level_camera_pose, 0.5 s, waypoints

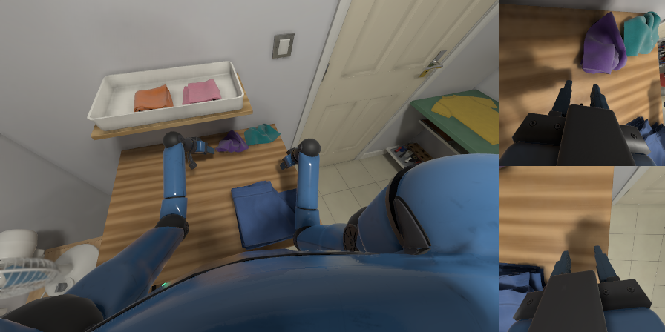R 188 686 456, -14 94 31, 91 0 42, 47. L -207 665 524, 37 82 43, 93 -32 -17, 38. Base. Camera 1505, 0 84 55, 100 0 0
R547671364486594531591500542047 L448666381537582543593468483038 B500500500

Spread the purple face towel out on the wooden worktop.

L451668390535587536594468485038
